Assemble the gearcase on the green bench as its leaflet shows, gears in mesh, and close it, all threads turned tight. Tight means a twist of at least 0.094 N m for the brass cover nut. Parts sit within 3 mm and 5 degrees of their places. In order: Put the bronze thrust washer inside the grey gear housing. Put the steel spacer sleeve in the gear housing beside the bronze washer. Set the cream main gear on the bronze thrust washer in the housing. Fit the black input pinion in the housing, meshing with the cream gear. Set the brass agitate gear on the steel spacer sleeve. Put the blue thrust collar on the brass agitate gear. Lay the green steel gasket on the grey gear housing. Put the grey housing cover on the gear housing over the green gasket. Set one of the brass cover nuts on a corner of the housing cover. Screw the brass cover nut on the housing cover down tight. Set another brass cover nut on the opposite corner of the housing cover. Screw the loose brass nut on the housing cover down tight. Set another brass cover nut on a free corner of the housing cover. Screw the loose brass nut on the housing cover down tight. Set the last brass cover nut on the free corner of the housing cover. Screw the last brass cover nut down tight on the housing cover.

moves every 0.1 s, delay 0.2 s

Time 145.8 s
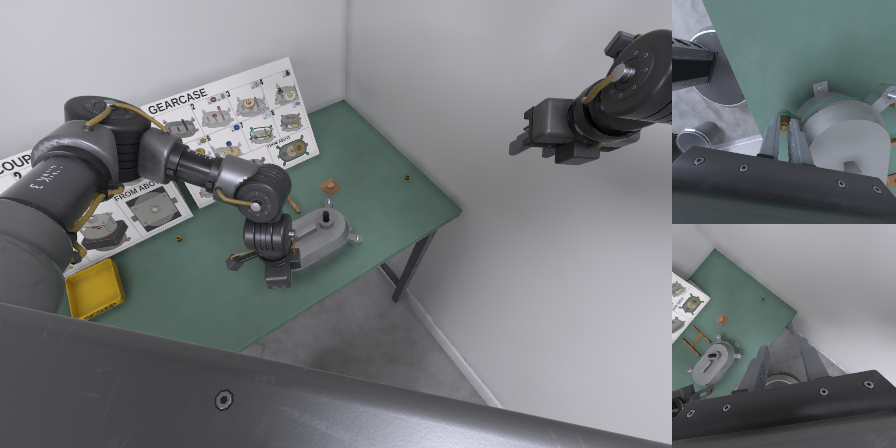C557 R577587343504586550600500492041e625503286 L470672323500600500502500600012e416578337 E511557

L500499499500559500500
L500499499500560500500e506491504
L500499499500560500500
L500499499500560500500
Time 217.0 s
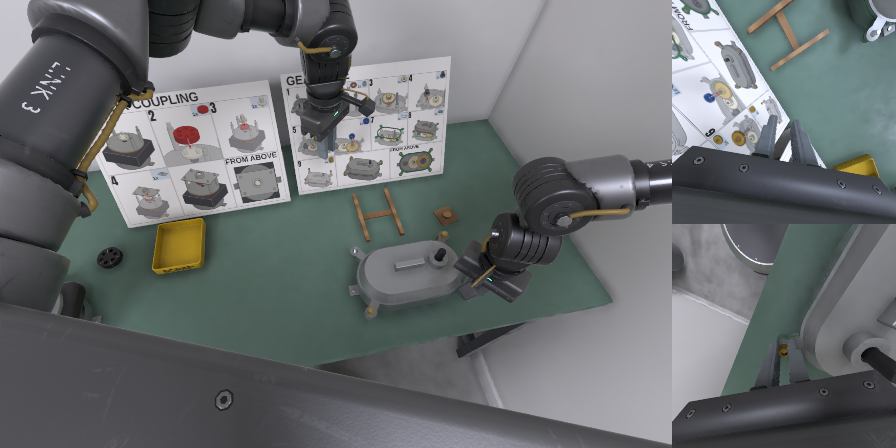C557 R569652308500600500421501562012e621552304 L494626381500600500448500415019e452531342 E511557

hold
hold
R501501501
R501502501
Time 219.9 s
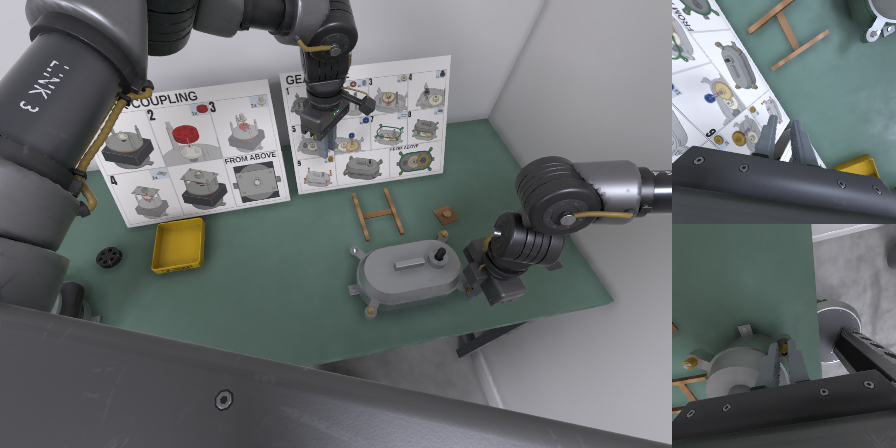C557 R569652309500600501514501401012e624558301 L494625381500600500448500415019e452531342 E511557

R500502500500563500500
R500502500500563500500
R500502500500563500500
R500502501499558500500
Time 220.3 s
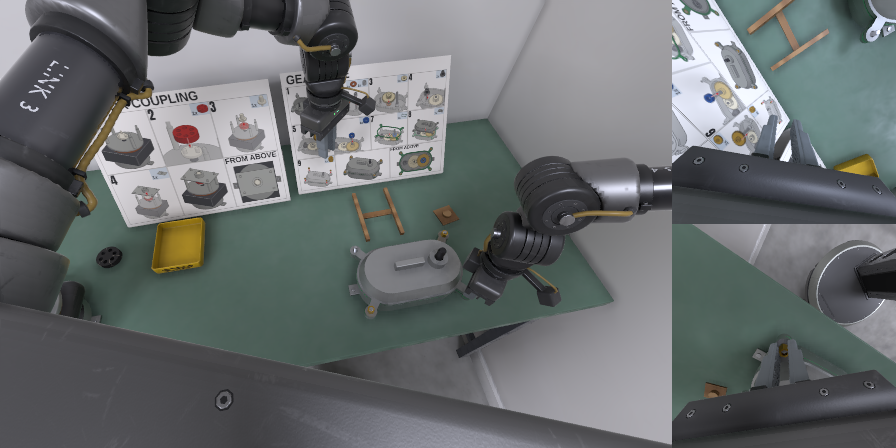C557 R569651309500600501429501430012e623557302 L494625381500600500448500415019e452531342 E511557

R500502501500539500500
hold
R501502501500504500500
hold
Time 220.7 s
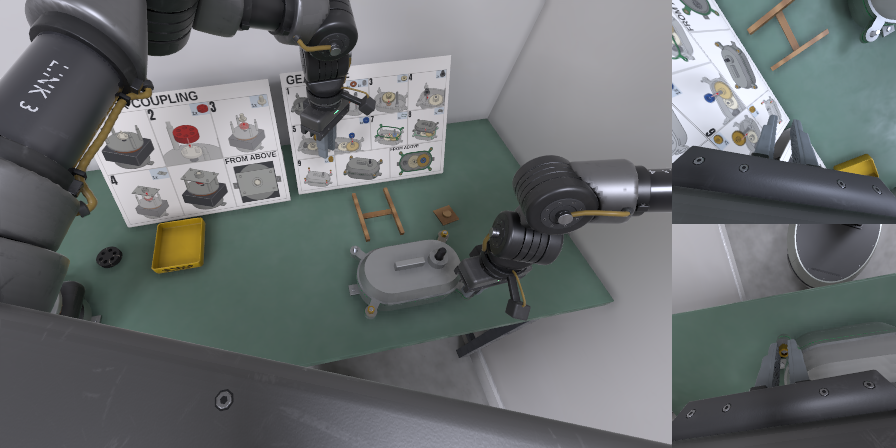C557 R569651309501600500403501476012e624558302 L494625381500600500448500415019e452531342 E511557

hold
R501502501500501500510
R501502501500501500507
hold
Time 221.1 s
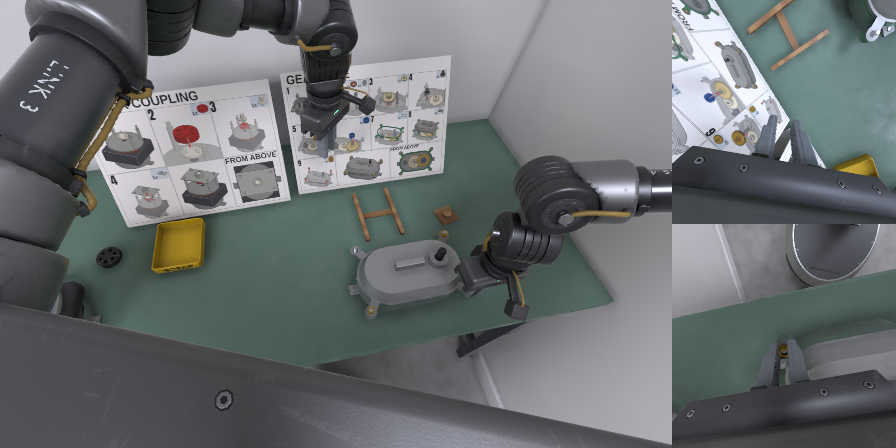C557 R569651309500600500403500477012e624558302 L494625381500600500448500415019e452531342 E511557

hold
R499499499500488500500e497496502
R499499499500466500500
R499499500500448500500
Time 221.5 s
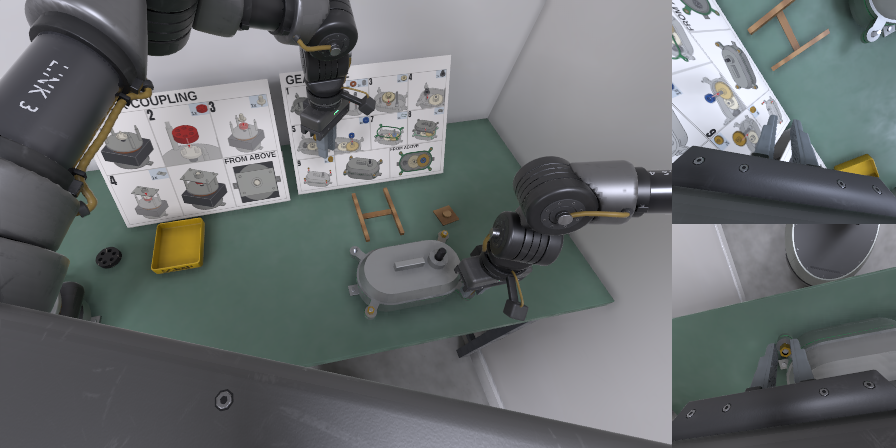C557 R569652308500600500403500477019e624559301 L494625381500600500448500415019e452531342 E511557

R500500500500442500500
R500500500500441500500e498495502
R500500500500440500500
R500499500500440500500
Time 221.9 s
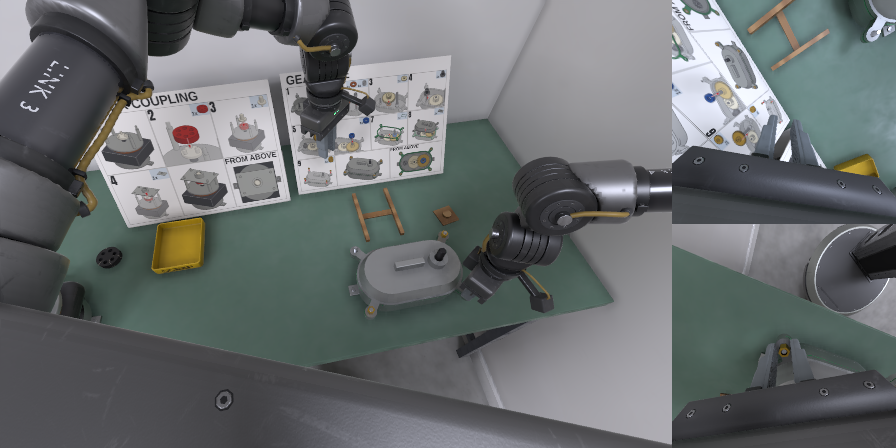C557 R569652308500600500438500422019e623558302 L494625381500600500448500415019e452531342 E511557

R500499500500441500500
R500500500500441500500e499496501
R500500500500440500500
R500500500500440500500
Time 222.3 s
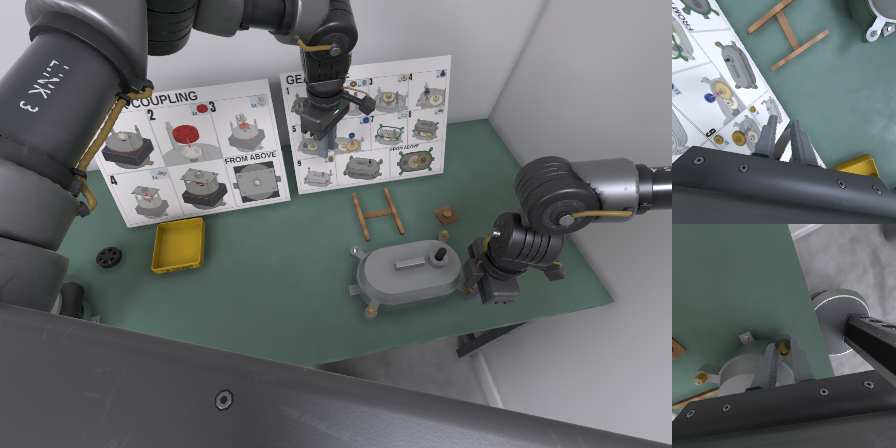C557 R569652309500600500513500401019e623556302 L494625381500600500448500415019e452531342 E511557

R500499500500441500500e500495501
R500499500500440500500
R499499500500440500500
R499500499500440500500e499495502
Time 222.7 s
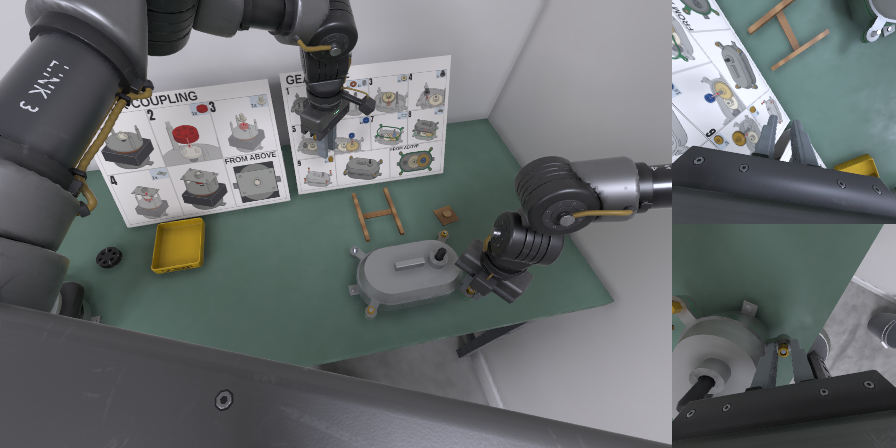C557 R569652309500600500580500441019e623554302 L494625381500600500448500415019e452531342 E511557

R500500500500440500500
R500500500500440500500
R500500500500440500500
R500500500500441501500e500495500
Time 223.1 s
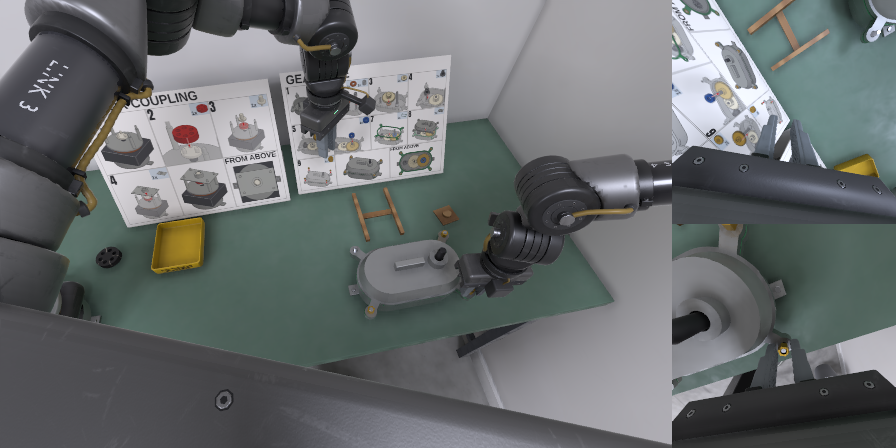C557 R569652309500600500596500528019e622552303 L494625381500600500448500415019e452531342 E511557

R500499500500441501500
R500499500500440500500
R500500499500440500500
R500499500500441500500e498494503
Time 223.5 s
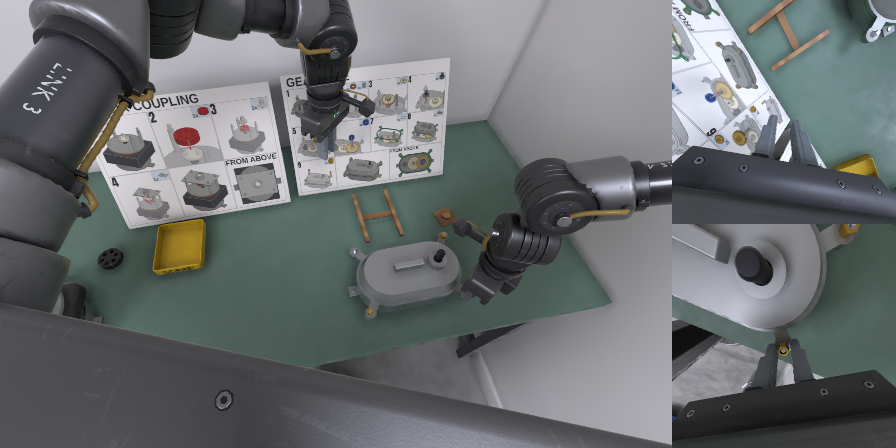C557 R569653309499600499555501583019e621552303 L494627381500600500448500415019e452532342 E511557

R500500500500441500500
R500500500500440500500
R500499500500440500500
R500500499500453500500e498496502
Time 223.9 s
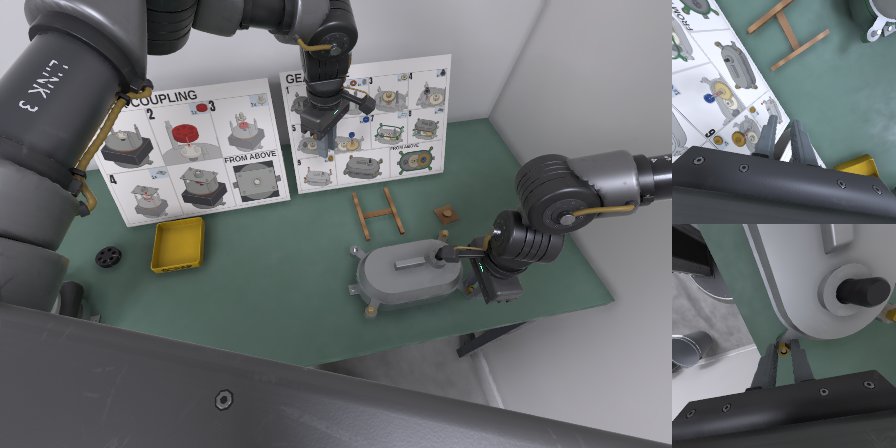C557 R569651308500600500478500598019e620549304 L494625381500600500448500415019e452531342 E511557

R500500499500474500500
hold
hold
hold
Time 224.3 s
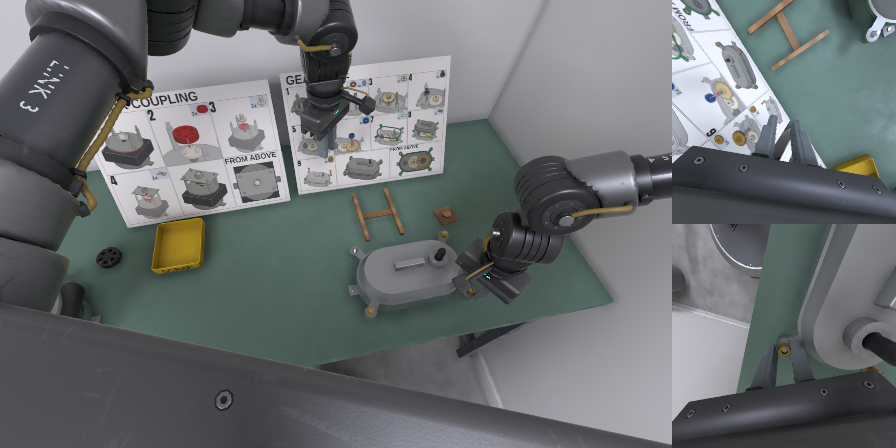C557 R569652308500600500432500573019e619548305 L494625381500600500448500415019e452531342 E511557

R500499500500500500481
hold
R500500500
hold
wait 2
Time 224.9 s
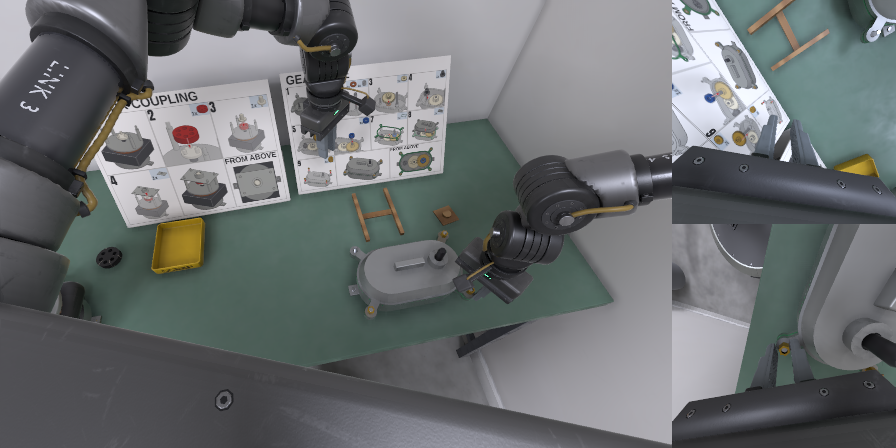C557 R569651308500600500431500573019e619548305 L494625381500600500448500415019e452531342 E511557

hold
hold
R500500500500504500500
R500500500500523500500
R500500500500544500500
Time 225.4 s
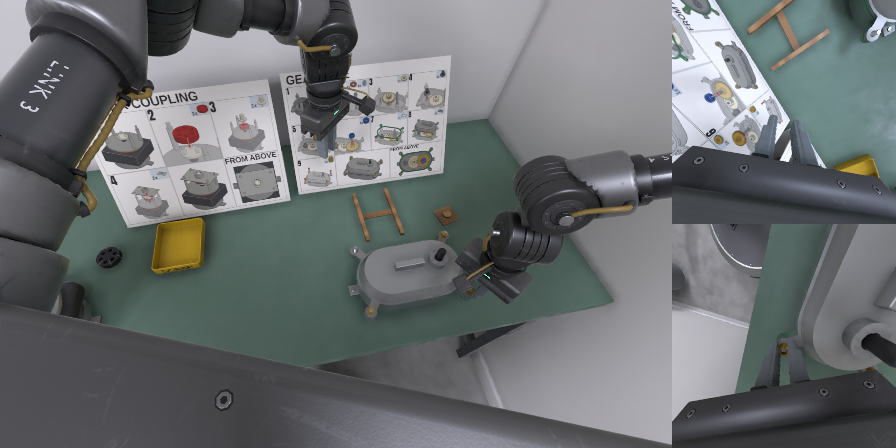C557 R569652308500600500432500573012e620548305 L494625381500600500448500415019e452531342 E511557

R500500500500556500500e503503499
R500500500500559500500
R500500500500560500500
R500500500500560500500e502504498
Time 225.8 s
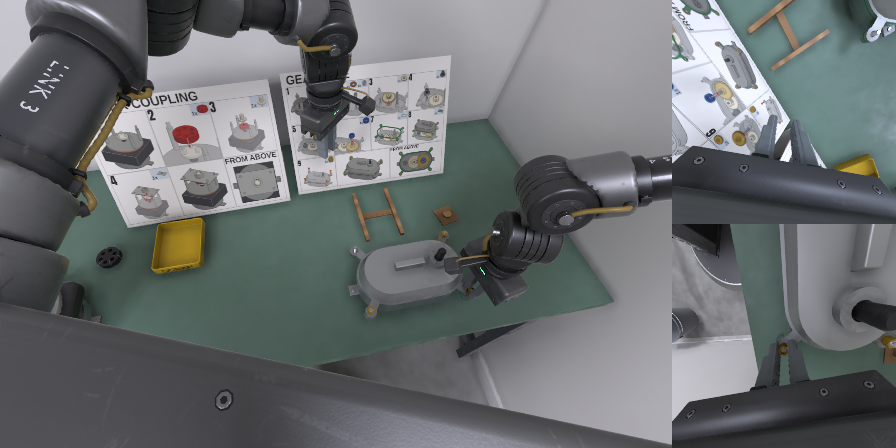C557 R569651309500600499482501598012e620549304 L494625381500600500448500415019e452531342 E511557

R500500500500559500500
R500500500500559500500
R500500500500559500500e503504498
R500500500500559500500
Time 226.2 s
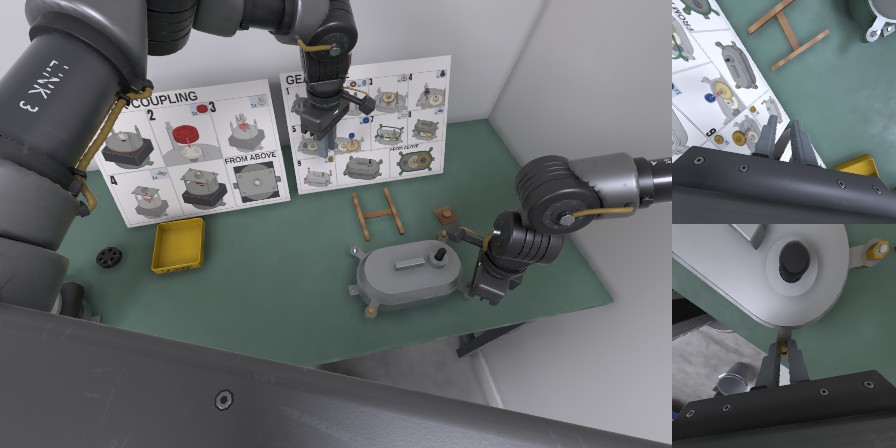C557 R569652309500600500559501581012e621552303 L494625381500600500448500415019e452531342 E511557

R500500500500560500500
R500500500500560500500e501503499
R500500500500560500500
R501500500500560500500
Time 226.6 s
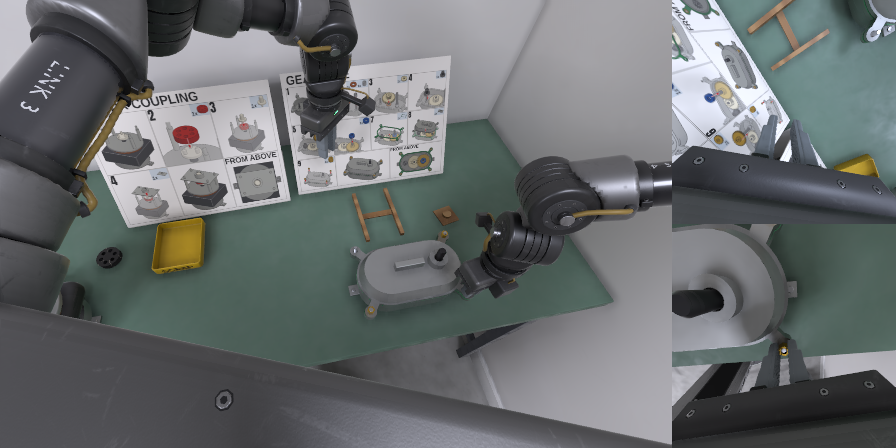C557 R569652308499600500599501514012e622553303 L494625381500600500448500415019e452531342 E511557

R501500500500560500500e501502499
R501500500500560500500
R501500500500559500500
R501500500500559500500
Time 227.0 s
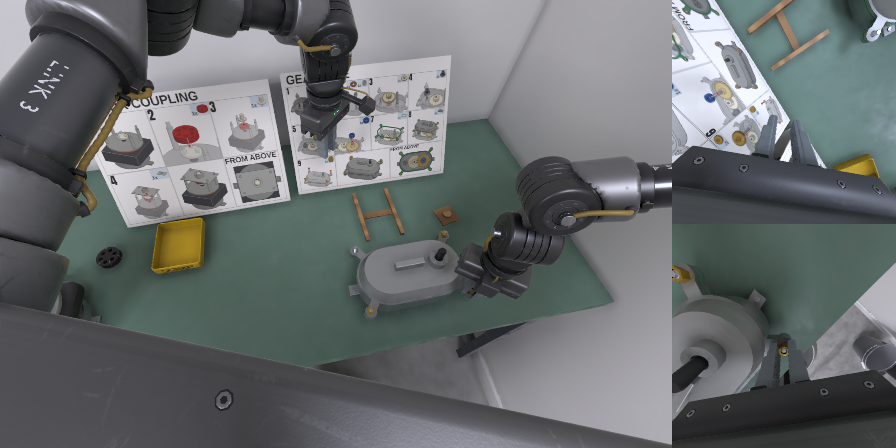C557 R569652308499600500584501446012e623554302 L494625381500600500448500415019e452531342 E511557

R501500500500560500500e500501500
R501500500500560500500
R501500500500560500500
R501500500500560500500
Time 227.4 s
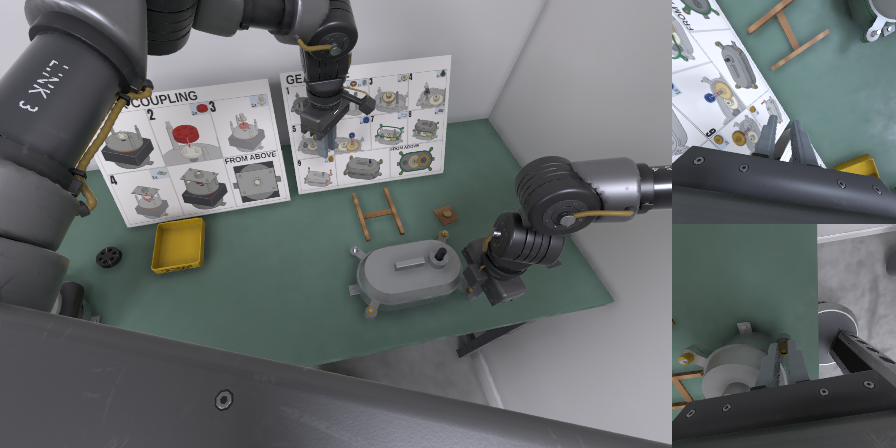C557 R569651308500600501520501402012e623555302 L494625381500600500448500415019e452531342 E511557

R501500500500560500500
R501500500500560500500e499501500
R501500500500560500500
R501500500500557500500
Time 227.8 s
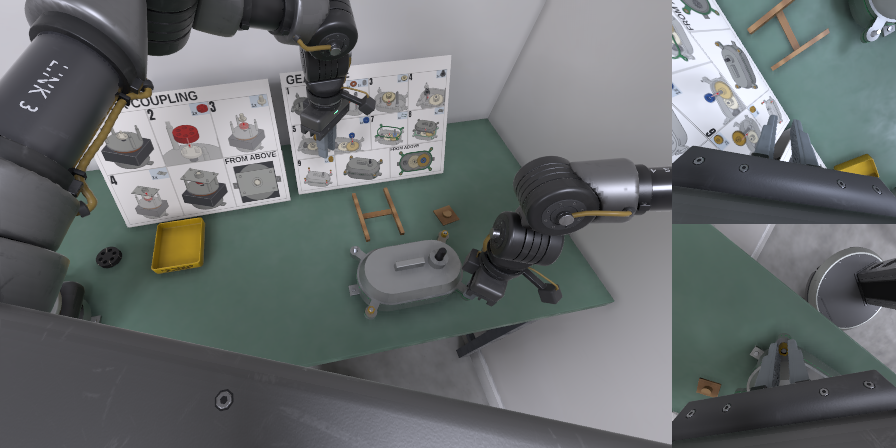C557 R569652309500600500443500418012e623557302 L494625381500600500448500415019e452531342 E511557

R501500500500538500500
R501500499500517500500
hold
hold
